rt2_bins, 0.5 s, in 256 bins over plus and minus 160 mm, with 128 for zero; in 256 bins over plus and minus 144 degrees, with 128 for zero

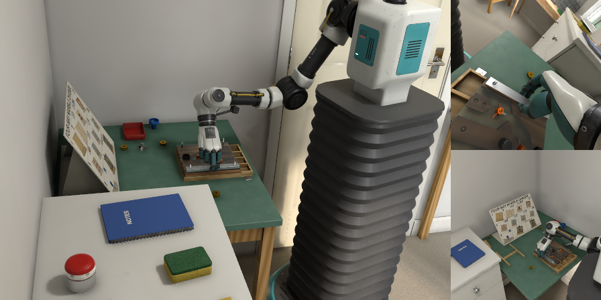R 441 -240 53, -1 -2 -100, 27 96 -2, 17, tips 15 29 125, 24 60 126, 7 61 125, -10 41 61, -22 40 55. Base. Camera 1178 1113 978, -44 -76 -49, -88 47 6

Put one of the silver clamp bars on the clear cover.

0 129 128 129 128 128 128 196 127 121 129 128 133 129 128 132 129 128 128 128 128 128 128 128 128 128
